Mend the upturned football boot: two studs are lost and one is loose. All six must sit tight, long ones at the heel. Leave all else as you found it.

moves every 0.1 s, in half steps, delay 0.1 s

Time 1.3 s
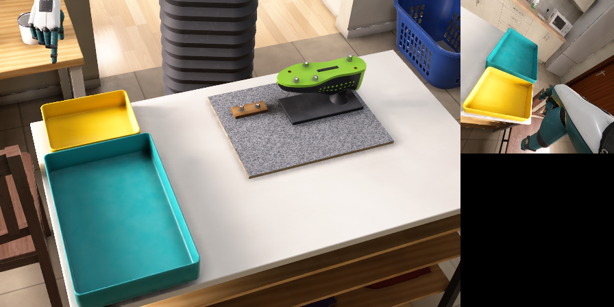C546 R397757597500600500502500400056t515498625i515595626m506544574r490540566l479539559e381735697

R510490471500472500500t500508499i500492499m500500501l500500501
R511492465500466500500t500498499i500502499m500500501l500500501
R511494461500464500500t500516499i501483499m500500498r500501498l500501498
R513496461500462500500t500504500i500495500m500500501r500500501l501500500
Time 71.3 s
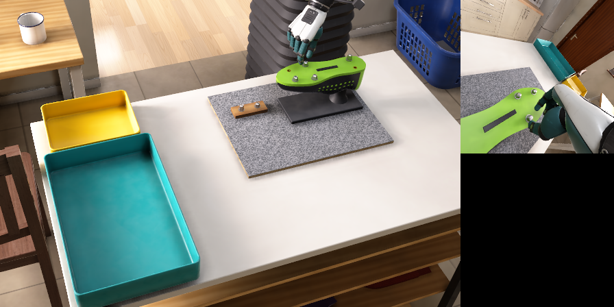C546 R562768609500600500439500421012t515528624i515566625m506543574r490540565l479540559e560758697

R409478472500472500500l500499501
R395488469500466500500
R391494467500464500500
R393500467500464500500
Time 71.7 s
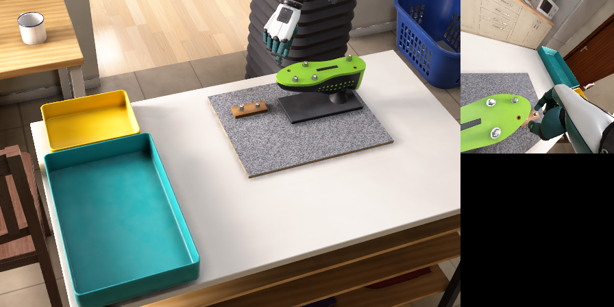C546 R542766603500600500458500409012t515528624i515566625m506543574r490540566l479539560e535756694

R397508467500466500500
R407530472498470498500
R424556476498474498500
R451582486498484500500
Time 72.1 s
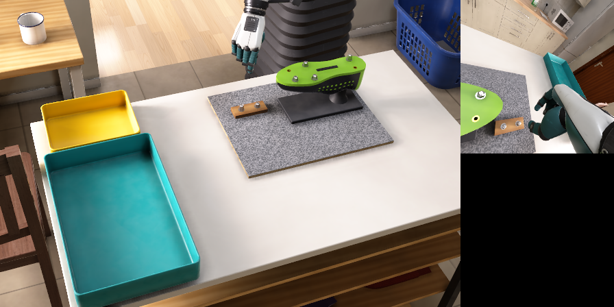C546 R523772597500600500478500402012t515528624i515566625m506543574r490540566l479539560e513749696

R477600494498492500500
R500602502
R508588503
R510564503
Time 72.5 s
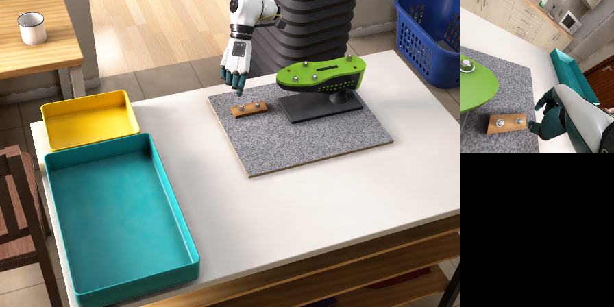C546 R521791596500600500482500402012t515528624i515566625m506543574r490540566l479539560e515753700

R506542503
R504522504
R502510504
R502502502
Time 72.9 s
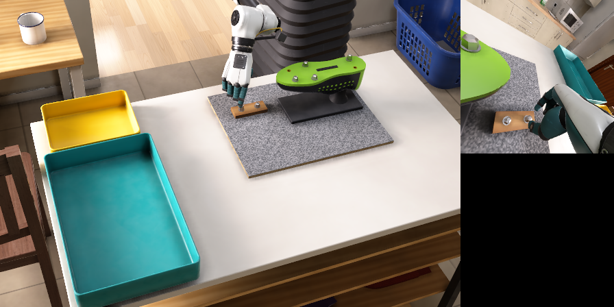C546 R522798596500600500482500402012t515528624i515566625m506543574r490540566l479539560e518755701

R502500502
hold
hold
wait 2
R500504504
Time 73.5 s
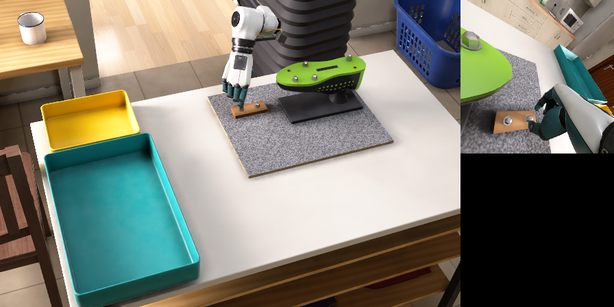C546 R522799596500600500482500402012t515528624i515566625m506543574r490540566l479539560e518755701

R502514504
R503520506
R502518504
R500514504
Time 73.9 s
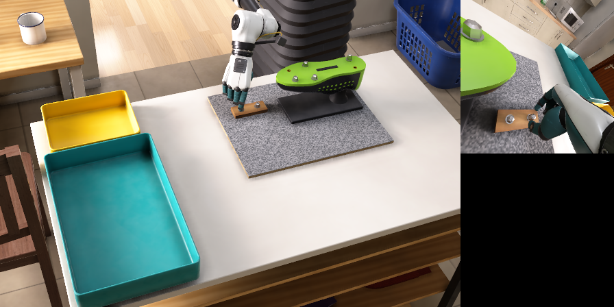C546 R522802596500600500482500402012t515528624i515566625m506543574r490540566l479539560e519756701

R500508502t500505500i500496500
R502502502
R502498502500498500500t500505500i500496500
Rt500505500i500496500
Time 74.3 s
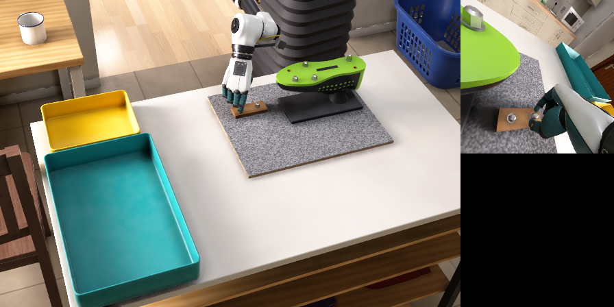C546 R522804596500600500482500402005t515532624i515563625m506543574r490540566l479539560e520756701

Rt500504500i500496500
Rt500504500i501496500
Rt500501500
Rt500505498i500496498m500500499l500500499
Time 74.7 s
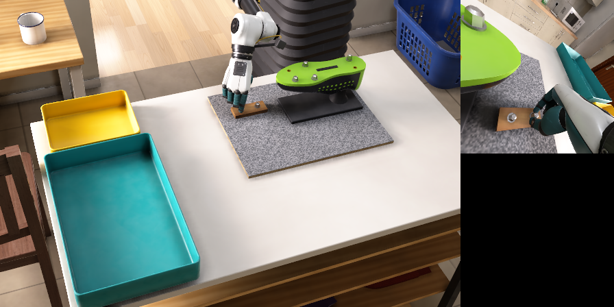C546 R522804596500600500482500402001t515535625i516560626m506543574r490540566l479539560e520756701

Rt501509497i501492497m500500497r500500497l501500498
Rt501512496i501490497l501500497
R502492502m500500497r500500497
R502488502i502490497m500500497r500500497l501500497
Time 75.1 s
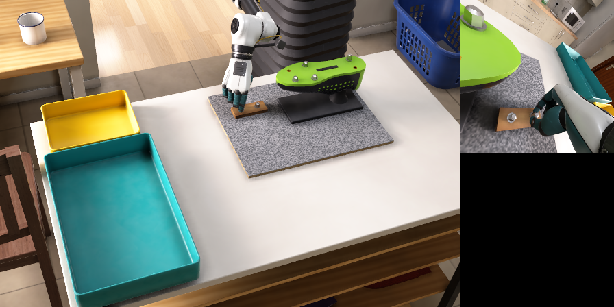C546 R522804596500600500482500402000t515537624i516559625m507543571r490540563l479539557e520756701

R500482502m500500497r500500497
R500474502m500500497r500500497l501500498
R500458502500498500500m500500497r500500497l500500498
R502438502500496500500
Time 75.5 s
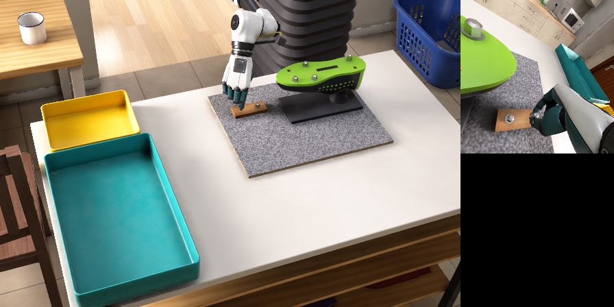C546 R522799596500600500483500401000t515536624i516559625m507544568r491540560l480539554e518755701

R500414502500492500500m500500497r500501497l500501498
R496396502500486500500
R502390504500478500500
R516392505500472500500m500501498r499501499l500501499
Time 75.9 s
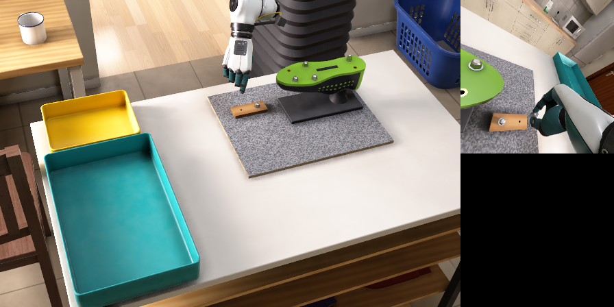C546 R521781596500600500492499400000t515536624i516559625m507544565r491541557l479540552e510749699

R537410509502466500500
R557434511502462500500
R571456514500460500500t502511496r500502499l500501499
R580470515500460498500
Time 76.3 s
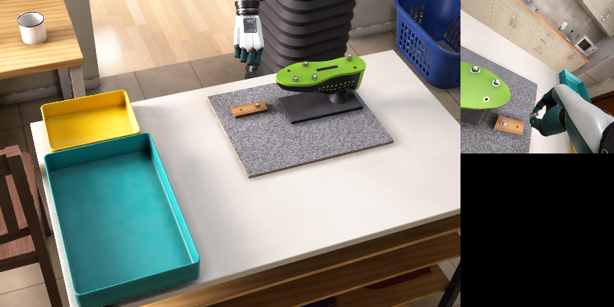C546 R531767598499600500517500401000t515537624i516559625m507545563r490542556l479541551e509745696

R584478517500460498500
R586482517500460500500
R590486518500460500500
R590490518500460500500
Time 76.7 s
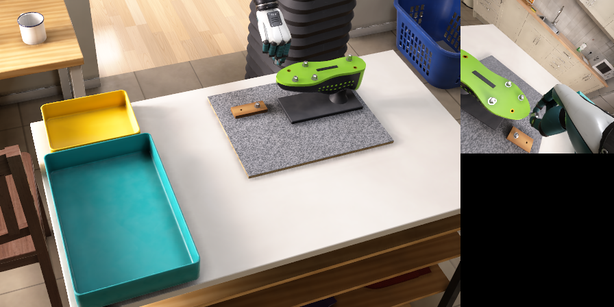C546 R548764601500600500544500410000t515537624i516559625m507545563r490543556l478542551e518748692

R592494518500460500500
R594496518500460500500
R594496518502460500500
R594496518502460498500
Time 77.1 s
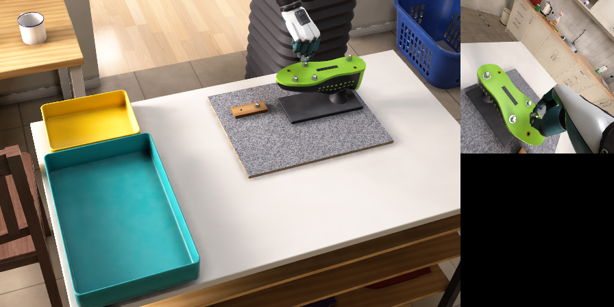C546 R567764604499600500567500426000t515537624i516559625m507545563r490543556l478542551e532751689

R592496518500460498500
R594498520500460500500
R594496520500460500500
R594496518500460500500
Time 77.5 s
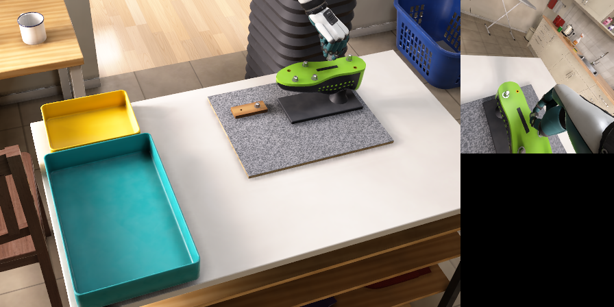C546 R586764607500600500585500447000t515537624i516559625m507545563r490543556l478542551e548750686

R584498517500464500500
R572498516500470500500
R547502512498480498500t502510497
R525508508498490498500
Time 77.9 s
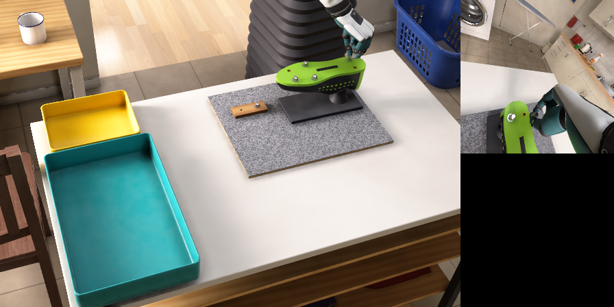C546 R600764609500600500594500466000t515537624i516559625m507545563r490543556l478542551e560747685

R508512505500496500500
R502508504
R502502502
R502498502
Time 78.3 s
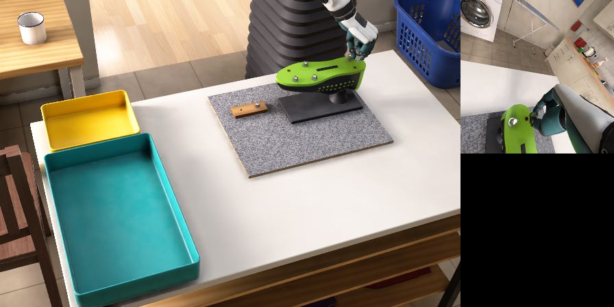C546 R601767609500600500595500468000t516536624i516559625m507545563r490543556l478542551e560748685

hold
hold
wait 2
R498504504
R499512506
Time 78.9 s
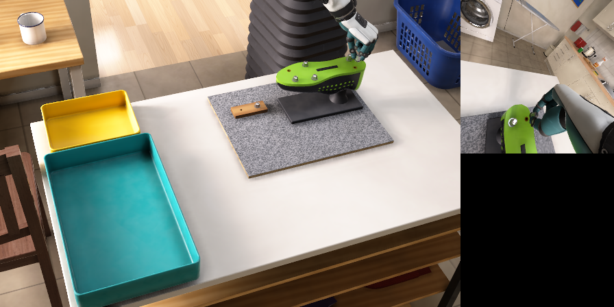C546 R601767609500600500595500468000t516536624i516559625m507545563r490543556l478542551e560748685

R499516506
R498514504
R500512504
R500508504
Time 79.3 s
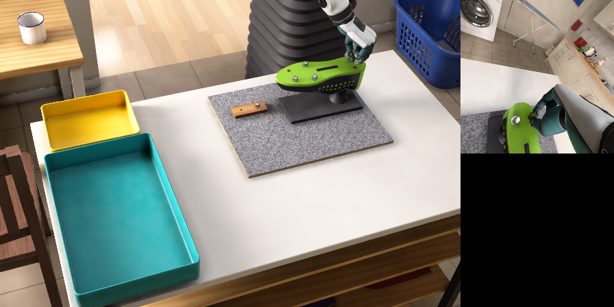C546 R601771609500600500595500468000t516536624i516559625m507545563r490543556l478542551e560749687

R500504504
R500502502
R500502502
R502502502
